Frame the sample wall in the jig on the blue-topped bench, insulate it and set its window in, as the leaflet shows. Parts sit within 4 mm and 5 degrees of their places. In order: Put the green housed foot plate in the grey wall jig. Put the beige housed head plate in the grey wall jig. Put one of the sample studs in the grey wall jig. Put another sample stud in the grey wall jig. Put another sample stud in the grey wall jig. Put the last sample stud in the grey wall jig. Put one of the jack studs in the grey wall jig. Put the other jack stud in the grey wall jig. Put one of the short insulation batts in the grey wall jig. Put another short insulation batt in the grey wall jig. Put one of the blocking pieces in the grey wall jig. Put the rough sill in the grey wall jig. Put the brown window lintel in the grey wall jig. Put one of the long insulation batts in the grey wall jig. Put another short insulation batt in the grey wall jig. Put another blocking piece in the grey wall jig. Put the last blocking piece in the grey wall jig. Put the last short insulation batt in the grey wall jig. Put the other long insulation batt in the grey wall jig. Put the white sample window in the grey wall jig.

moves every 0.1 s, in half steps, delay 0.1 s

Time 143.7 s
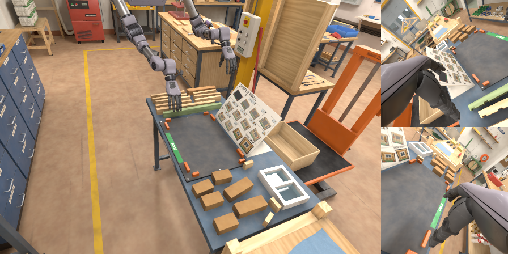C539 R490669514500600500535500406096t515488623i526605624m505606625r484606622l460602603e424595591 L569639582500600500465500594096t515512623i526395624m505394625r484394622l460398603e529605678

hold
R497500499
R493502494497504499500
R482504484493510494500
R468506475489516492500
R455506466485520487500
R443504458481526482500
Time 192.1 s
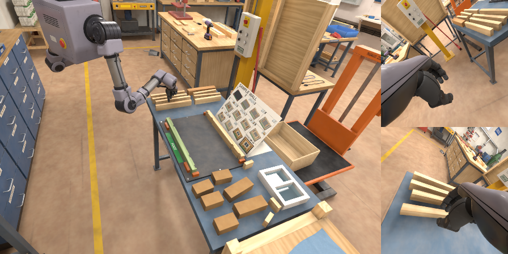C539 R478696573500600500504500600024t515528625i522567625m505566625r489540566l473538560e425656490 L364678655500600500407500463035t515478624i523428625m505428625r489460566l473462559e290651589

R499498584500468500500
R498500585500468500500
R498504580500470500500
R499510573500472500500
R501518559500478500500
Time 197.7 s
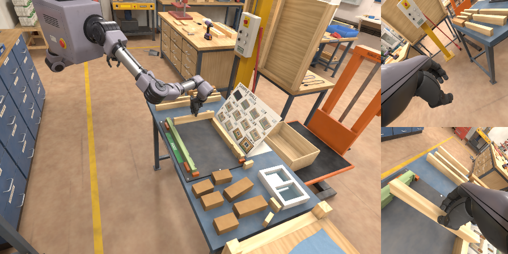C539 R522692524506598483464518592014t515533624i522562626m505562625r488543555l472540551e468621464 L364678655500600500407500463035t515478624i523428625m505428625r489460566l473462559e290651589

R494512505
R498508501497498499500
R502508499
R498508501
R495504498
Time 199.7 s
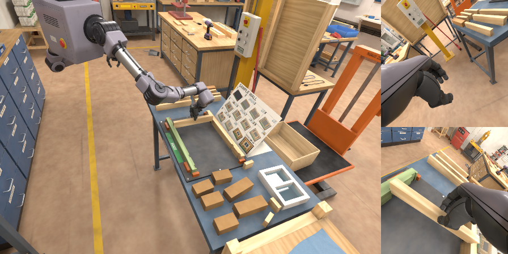C539 R521700523502600494462506592014t515532624i522562625m505561625r488543555l472540551e467623466 L364678655500600500407500463035t515478624i523428625m505428625r489460566l473462559e290651589

R498530501
R496524500t502518494m500493497
R496516502
hold
hold
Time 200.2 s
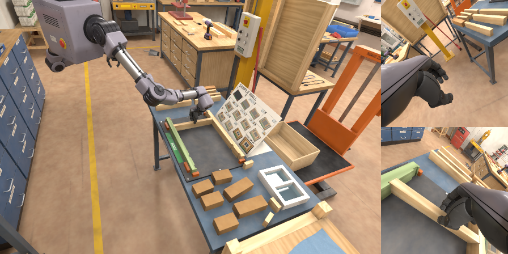C539 R521706523502600494462506592014t515532624i522561625m505561625r488543555l472540551e465628470 L364678655500600500407500463035t515478624i523428625m505428625r489460566l473462559e290651589

R498504501
hold
Rt502514496i500494498m500495498
R498504501t500505499i500498500m500498500
R498506501t500499500i500501500m500501500
hold
Ri500501500m500501500
Rt500500499i500501500m500501500
R500498500t500498500i500503500m500503500
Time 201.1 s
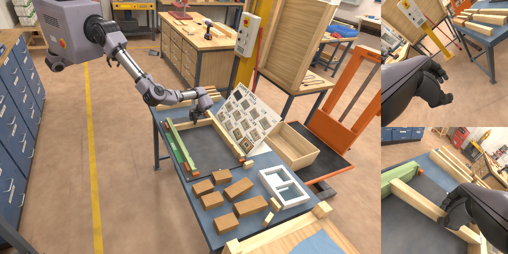C539 R521707523502600494462506592018t515529625i522563626m505562625r488543555l472540551e465629470 L364678655500600500407500463035t515478624i523428625m505428625r489460566l473462559e290651589

R500490500t500495500i501506500m500506500r500499503l500499502
R500478500t500495500r500499505l501498505
R501458497505502502500t500497500i500503500r500499505l501498506
R501446497512502503500t500500499r500499506l500499505
R501460497510500502500t500501500r500499505l500500504
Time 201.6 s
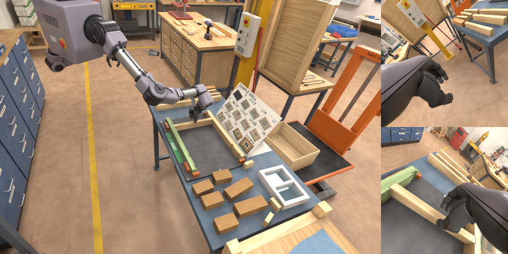C539 R521700523501600497463503593029t515524625i522569626m505568625r488541560l473538556e466625467 L364678655500600500407500463035t515478624i523428625m505428625r489460566l473462559e290651589

Rr500499504
hold
Rr500500501
Rr500500501
hold
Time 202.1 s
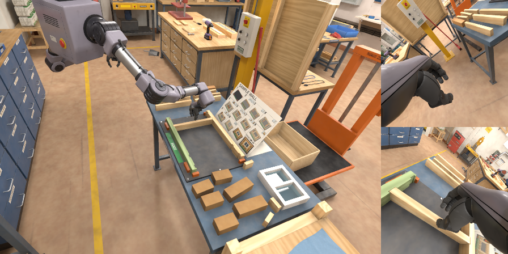C539 R521697523500600500463500593028t515525625i522568625m505568626r489540565l473538559e468620463 L364678655500600500407500463035t515478624i523428625m505428625r489460566l473462559e290651589

R494500511
R483498530
R469498552
R457500573
R450500587
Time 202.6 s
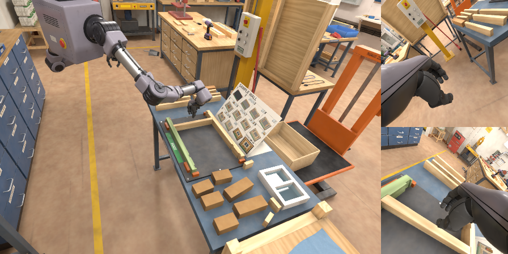C539 R516697530500600500463500593028t515525625i522568625m505568626r489540566l473538559e467622464 L364678655500600500407500463035t515478624i523428625m505428625r489460566l473462559e290651589

R448498588
R448498588500502500500
R448500588
R448500588
R448498588
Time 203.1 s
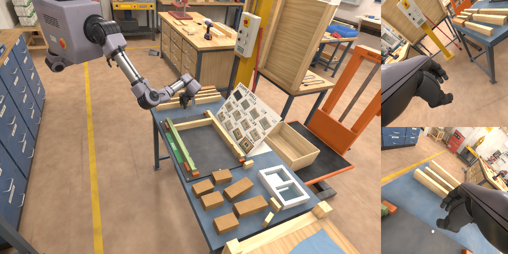C539 R502697554500600500464500593028t515525625i522568625m505568626r489540566l473538559e458637475 L364678655500600500407500463035t515478624i523428625m505428625r489460566l473462559e290651589

R448498588
R450500587
R452506582
R457514573500502500500
R468522550
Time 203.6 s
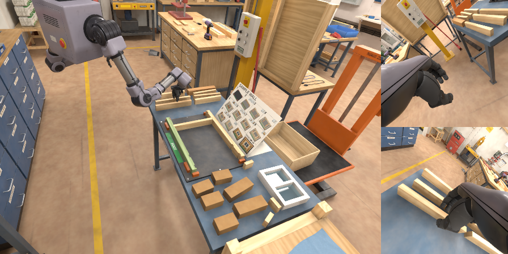C539 R489697576500600500464500593028t515525625i522568625m505569626r489540566l473538559e445651496 L364678655500600500407500463035t515478624i523428625m505428625r489460566l473462559e290651589

R484528523500500500500
R496526506
hold
hold
R500500500
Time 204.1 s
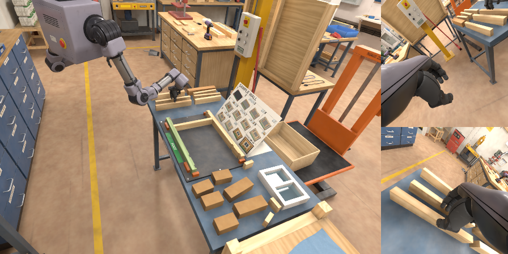C539 R486702581500600500464500593028t515525625i522568625m505569626r489540566l473538559e439653505 L364678655500600500407500463035t515478624i523428625m505428625r489460566l473462559e290651589

hold
R500508500
R502520499
R502528499
R502530499
R500526500
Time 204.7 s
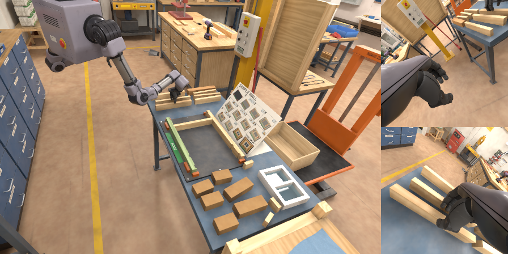C539 R486706581500600500464500593028t515525625i522568625m505569626r489540566l473538559e439654505 L364678655500600500407500463035t515478624i523428625m505428625r489460566l473462559e290651589

R500518500
R500512500
hold
R500502500
hold
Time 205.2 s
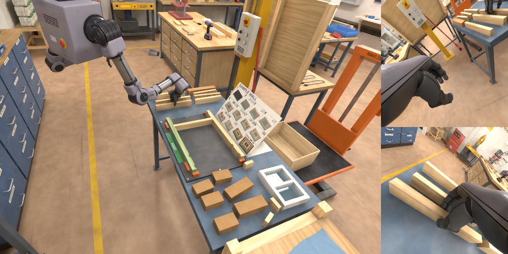C539 R486711581500600500464500593028t515525625i522568625m505569626r489540566l473538559e439654506 L364678655500600500407500463035t515478624i523428625m505428625r489460566l473462559e290651589

hold
Rt500504500i500496500m500496500
Rt500506500i499494500m500495500
Rm500494500
Rt500505500i499494500m500494500
Rt500500499i500495500m500494500
Rt501511497i500494498m500495498r500500499l500500499
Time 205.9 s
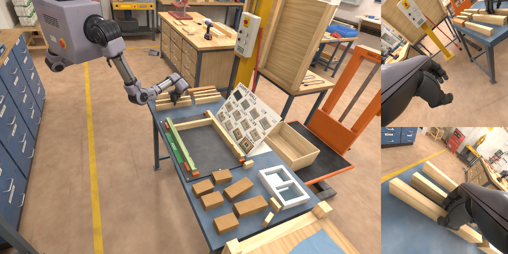C539 R486711581500600500464500593018t515530625i522563626m505563626r489540566l473538559e438654506 L364678655500600500407500463035t515478624i523428625m505428625r489460566l473462559e290651589

Rt502522492i499491496m500492495r500500497l500500497
Rt503527490i499490496m500491495
R500490500t503524491m500491495r500500497
R500472500t503525491i499487496m500488495r500500497l500500498
R503452501l500500498
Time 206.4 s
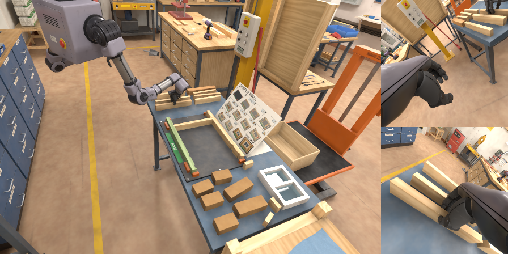C539 R486710581500600500464500593014t515533624i522562625m505561625r489540563l473538556e439654506 L364678655500600500407500463035t515478624i523428625m505428625r489460566l473462559e290651589

R503434501t503524491i499487495r500500497l500500498
R506428493t503522492m500489495l500501498
R513432481498500501500t503521493i499488496r500501497l500501498
R528448461495500498500t503520493m500490495l500501498
R544470438492500497500i499489496r500501498l500501498
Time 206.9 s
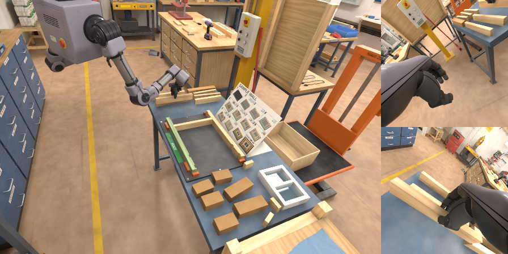C539 R488694579500600499464501593014t515533624i522561625m505561625r488541559l473539553e443652501 L364678655500600500407500463035t515478624i523428625m505428625r489460566l473462559e290651589

R554488422490500498500t502520493r500501498
R558496416490500498500m500491496l500501499
R558498416489500496500r500501499
R558500416489500496500
R557502418490500498500
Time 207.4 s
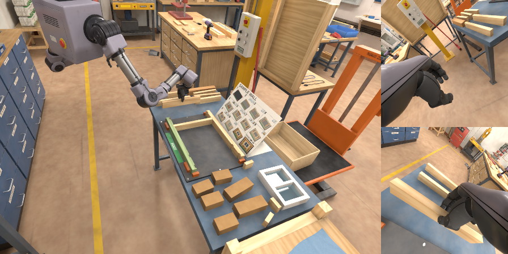C539 R501690559503600491464510593014t515532624i522561625m505561625r488542556l472540551e455642484 L364678655500600500407500463035t515478624i523428625m505428625r489460566l473462559e290651589

R552504423492500497500
R540510439494500496500
R525518464495500498500
R511518486
R503510496
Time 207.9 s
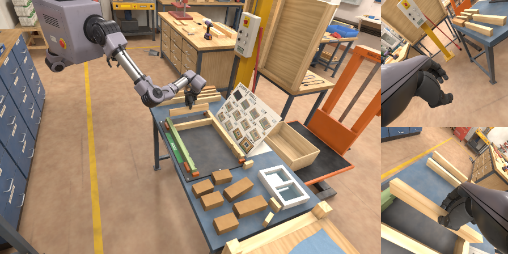C539 R513692542506599484465517592014t515532624i522561625m505561625r488543556l472540551e463633474 L364679655500600500407500463035t515478624i523428625m505428625r489460566l473462559e290651589

R502502499499500498500
R500498500
hold
hold
R500510500501500502500
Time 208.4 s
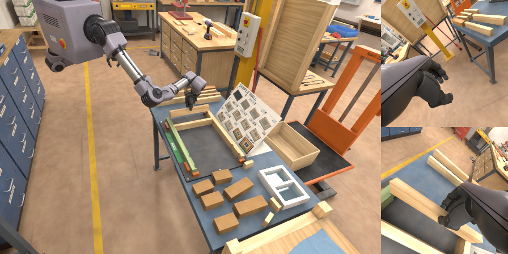C539 R514693541506598484465518592014t515532624i522561625m505561625r488543556l472540551e462634475 L364678655500600500407500463035t515478624i523428625m505428625r489460566l473462559e290651589

R500518500
R498518501501500502500
R498512501
hold
R497502499
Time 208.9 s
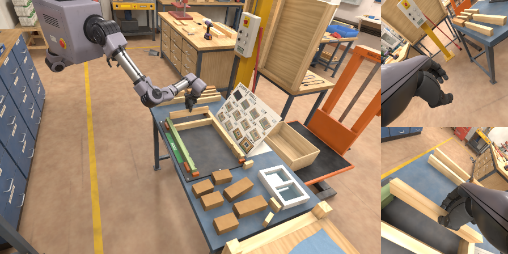C539 R513697541505599484464517592014t515532624i522561625m505561625r488543556l472540551e461635477 L364678655500600500407500463035t515478624i523428625m505428625r489460566l473462559e290651589

R498502501
R500502504
hold
R499500503503500501500
R501502497510500502500
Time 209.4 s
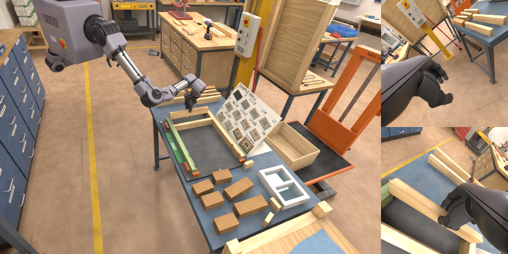C539 R513698542505599484464517592014t515532624i522561625m505561625r488543556l472540551e461636477 L364678655500600500407500463035t515478624i523428625m505428625r489460566l473462559e290651589

R503506492518500505500
R503510488522500510500
R503512488522500510500
R504508494
R503502496505500502500
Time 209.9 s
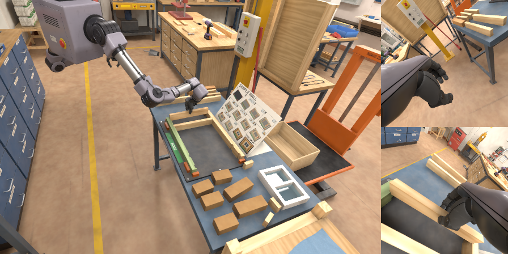C539 R514699540499600498464501593014t515532624i522561625m505561625r488543556l472540551e463632472 L364678655500600500407500463035t515478624i523428625m505428625r489460566l473462559e290651589

R501500502
hold
R500502500
R500512500
R500524500
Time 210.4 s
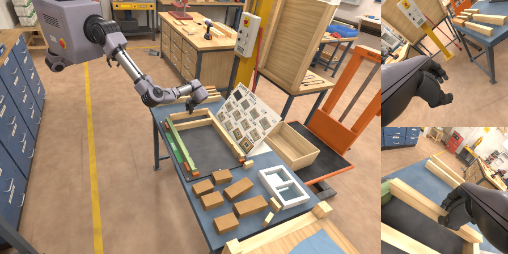C539 R514700540499600501464499593014t515532624i522561625m505561625r488543556l472540551e463632472 L364678655500600500407500463035t515478624i523428625m505428625r489460566l473462559e290651589

R500528500
R500528500
R500522500
R500514500
Rt504520493m500490496
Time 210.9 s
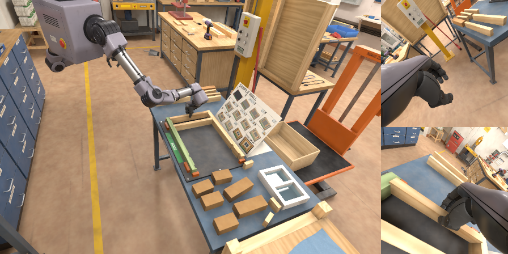C539 R514707540498600501464499593014t515532624i522561625m505561625r488543556l472540551e462635477 L364678655500600500407500463035t515478624i523428625m505428625r489460566l473462559e290651589

hold
R500500500
hold
Rt502516495i499491497m500493497
R500502500t501505499i500497499m500497499
Rt500499500i500501500m500501500
hold
Ri500501500m500501500
Rt500499500i500501500m500501500
R502500499t500497500i500503500m500503500
